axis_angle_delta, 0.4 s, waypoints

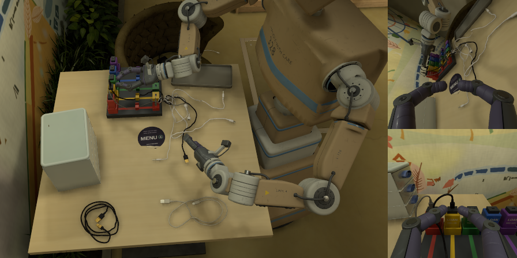R 622 -211 129, 93 -27 -24, -29 -96 -4, 17, tips 0 -17 146, 0 17 146. L 460 117 126, 10 -93 -35, -55 25 -80, 16, tips 0 17 130, 0 -16 131. Base. Camera 685 729 1124, -20 -53 -82, -94 34 1

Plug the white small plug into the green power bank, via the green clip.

right position: -3.0 1.0 4.5; rotation: 0.11 0.88 0.46 0.2; gripper: 1.9; thumb: 0.0 -0.1 0.0; index: 0.0 0.0 0.0
left position: -3.4 4.8 0.9; rotation: 0.12 -0.90 -0.41 27.3; gripper: 1.6; thumb: 0.0 0.0 0.0; index: 0.0 0.0 0.0
base: 0.0 0.0 0.0
